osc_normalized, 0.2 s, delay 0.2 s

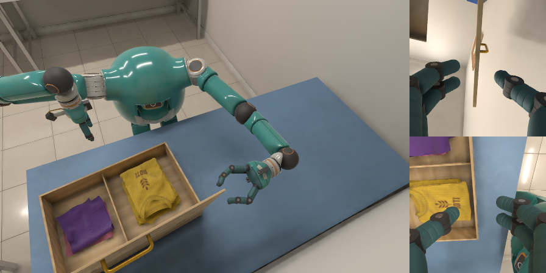R 356 -250 339, -1 0 -100, -98 -21 1, 44, tips 0 -31 146, 12 30 147, -12 30 147. L 718 131 379, 20 -98 1, 96 20 -21, 41, tips 0 29 145, 12 -29 146, -12 -29 147. Base. Camera 938 -46 1030, -53 22 -82, 31 95 5

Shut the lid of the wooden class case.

[0.000, 0.000, 0.000, 0.000, 0.000, 0.000, 0.31, 0.000, 0.000, 0.000, 0.000, 0.000, 0.000, 0.000, 0.000, 0.000, 0.026, -0.117, -0.002, 0.000, 0.000, 0.000, 0.55, 0.000, -0.013, -0.001, 0.000, 0.013, 0.000, 0.000, 0.017, 0.000, 0.000, 0.000, 0.000]
